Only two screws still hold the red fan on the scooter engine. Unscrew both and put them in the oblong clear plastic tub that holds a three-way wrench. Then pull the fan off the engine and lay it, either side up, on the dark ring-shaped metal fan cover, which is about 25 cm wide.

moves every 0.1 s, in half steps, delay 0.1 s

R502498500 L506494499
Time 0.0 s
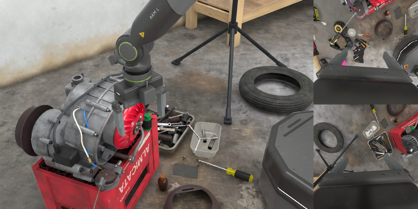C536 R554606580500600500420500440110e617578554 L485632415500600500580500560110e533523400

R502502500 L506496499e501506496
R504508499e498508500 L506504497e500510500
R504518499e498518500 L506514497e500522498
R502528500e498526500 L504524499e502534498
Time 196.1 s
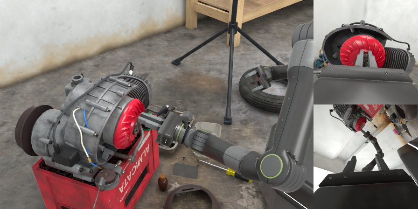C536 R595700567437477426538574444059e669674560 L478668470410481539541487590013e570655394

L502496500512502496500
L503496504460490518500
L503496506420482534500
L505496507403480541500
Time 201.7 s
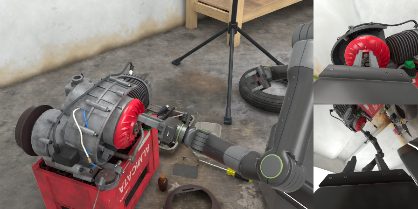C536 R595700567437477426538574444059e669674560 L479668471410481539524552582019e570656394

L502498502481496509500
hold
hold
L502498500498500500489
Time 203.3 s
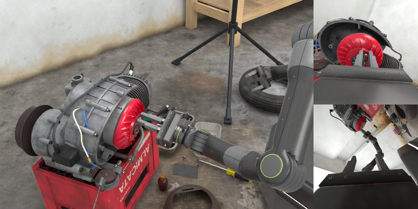C536 R595700567437477426538574444059e669674560 L478668469410481538542474587019e570655394

L505498507399480543500
L505500507399478543500
L503502506407480540489
L503502504441488525500
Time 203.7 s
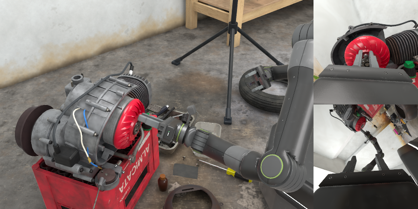C536 R595700567437477426538574444059e669674560 L479668471410480539524552582019e571656395

L502500500483496509500
L500496498538508484500
L499494494582518466500
L499494492599520459500
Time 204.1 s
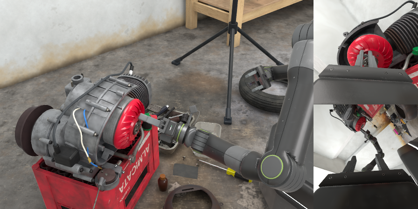C536 R595700567437477426538574444059e669674560 L479668471410480539518564574013e571656395

L497496492603520456495
L497496492603522456500
L497498492595520460510
L497498494559512475506
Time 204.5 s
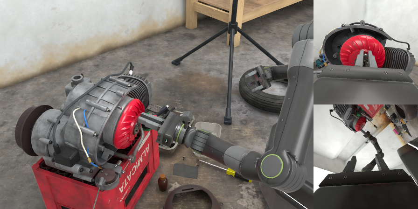C536 R595700567437477426538574444059e669674560 L478668470410481539541487590013e570655394

L500498498512502496500
L502496502458490518500
L503496506420482534500
L503496508403480543500
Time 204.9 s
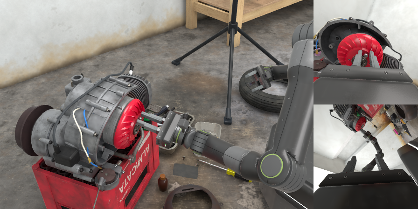C536 R595700567437477426538574444059e669674560 L478668469410481538542475587023e570654393

L503498508399478543500
L505502507399478543500
L505502507407480540489
L503500504441488525500
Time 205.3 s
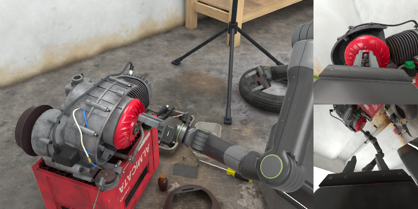C536 R595700567437477426538574444059e669674560 L479668471410480539524552582019e571656395

L502498500483496507500
L500496498538508484500
L499494494582518466495
L499494492599522459504
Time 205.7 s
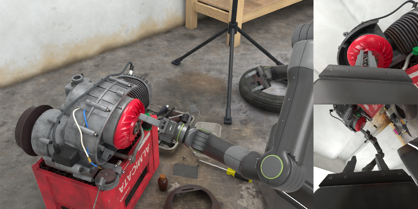C536 R595700567437477426538574444059e669674560 L479668471410480539518564575012e571656395

L499496492603520456500
L497498492603522456500
L497498492595520460510
L499498494557512475507
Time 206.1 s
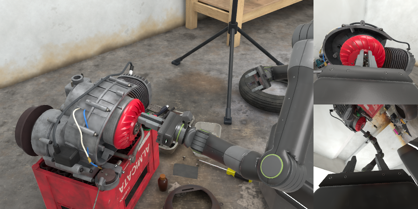C536 R595700567437477426538574444059e669674560 L478668470410480539541487590012e570655394

L500498500512502496500
L503498504460492518500
L505496505420482534500
L505496507403478541500
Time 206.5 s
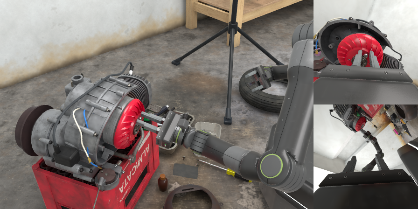C536 R595700567437477426538574444059e669674560 L478668469410481539543474587019e570655394

L503498508399478543500
L503500508399480543500
L503502506407480540489
L503502504441488525500
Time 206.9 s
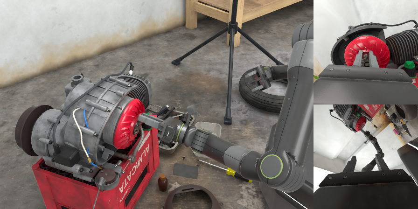C536 R595700567437477426538574444059e669674560 L479668471410480539524552582019e571656395

L502500500483496507500
L501496496538508484500
L501494494582518466495
L499494492599522457504
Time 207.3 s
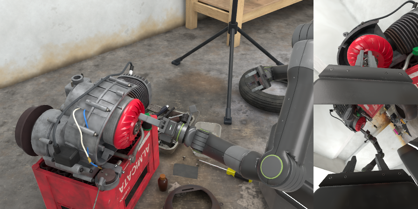C536 R595700567437477426538574444059e669674560 L479668471410480539518564575012e571656395

L499496492603520456500
L499498492603520456500
L499500492595520460510
L499500494557512475507
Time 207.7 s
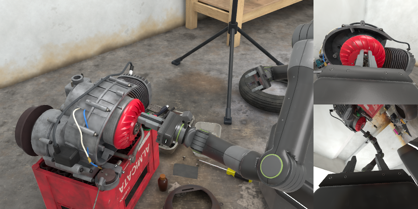C536 R595700567437477426538574444059e669674560 L478668470410481538541487590012e570655394

L500496498512502496500
L503496504460492518500
L505496507420484534500
L505496507403480541500
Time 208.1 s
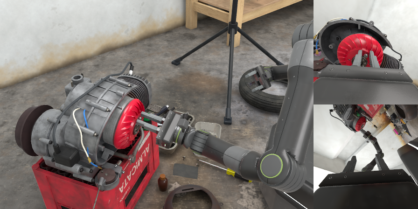C536 R595700567437477426538574444059e669674560 L478668469410481538542474587022e570655394

L503498508399478543500
L503502508399478543500
L503502506407480540500
L503500504443488525500
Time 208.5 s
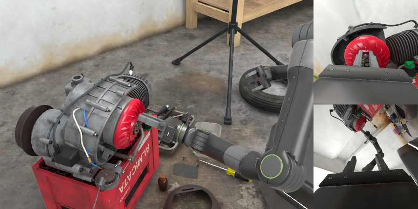C536 R595700567437477426538574444059e669674560 L479668471410481539524552582019e571656395

L502498502479496509500
L502498500
hold
L502498500502500500489
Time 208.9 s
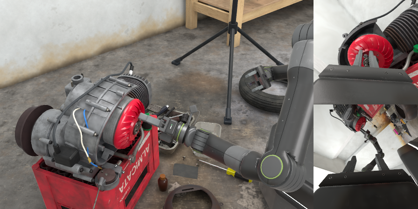C536 R595700567437477426538574444059e669674560 L479668471410480539513574566019e571656395

L502498500500500500500
L502498500504502499500
L499496496540508484500
L499494494580516466500
L499494492599522457500
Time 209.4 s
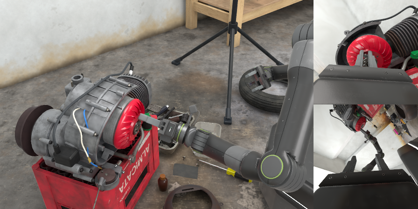C536 R595700567437477426538574444059e669674560 L479668471410480539522557579012e571656395

L499496492603522456500
L497498492603520456495
L497498492595520460510
L499498494559512475507
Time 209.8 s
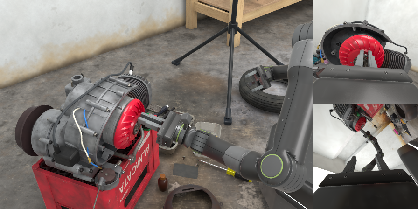C536 R595700567437477426538574444059e669674560 L478668469410481538542478588012e570655394

L500498498512502496500
L502496502460490518500
L503496506420482534500
L505498507403480541500
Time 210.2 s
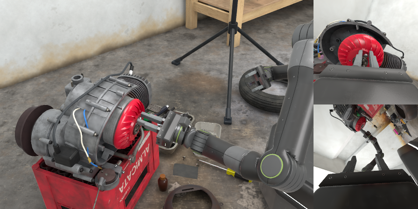C536 R595700567437477426538574444059e669674560 L478668469410481538541483589019e570655394

L505500507399480543500
L503500508399478543500
L503500508407480540489
L503500504441488525500
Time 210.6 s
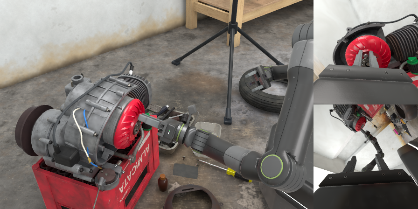C536 R595700567437477426538574444059e669674560 L479668471410480539520560577014e571656395

L502498500483496509500
L502496498538508484500
L501494494582518466495
L499494492599522459500
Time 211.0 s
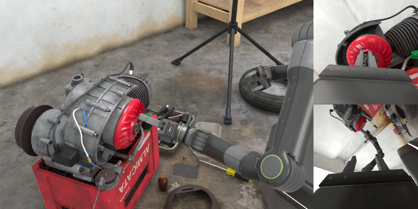C536 R595700567437477426538574444059e669674560 L479668471410480539522557579013e571656395

L499496492601522457500
L499498492603520456500
L499498492595520460510
L499498494557512475506
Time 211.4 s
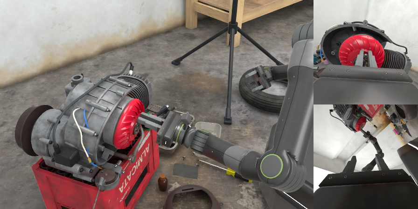C536 R595700567437477426538574444059e669674560 L478668469410480538542477588013e570655394

L502498498511502494500
L502496502460492518500
L503496506420484534500
L503498508403478543500
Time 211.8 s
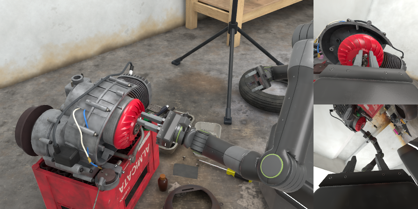C536 R595700567437477426538574444059e669674560 L478668469410481539542483589019e570654393

L505498507399478543500
L505500507399478543500
L503502506407480540489
L503502504441488525500
